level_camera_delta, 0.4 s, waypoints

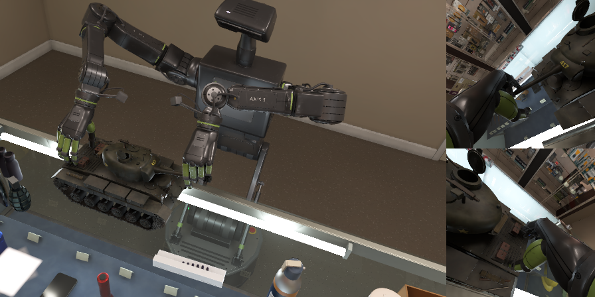R -313 745 791, 1 100 -2, -33 -2 -94, 68, tips 15 5 124, 21 88 126, 4 88 125, -12 89 122, -27 90 109. L 12 702 688, 9 99 -5, 33 1 94, 31, tips 15 -15 124, 15 -78 125, 6 -43 73, -10 -40 66, -21 -39 59. Camera 855, 8 65 76, 99 -13 0

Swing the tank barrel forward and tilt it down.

R500509501502500500502t500500500i501503499m500500500r500500500l500501500 L502534500503500505501t500500500m500500501r500499501l500500500
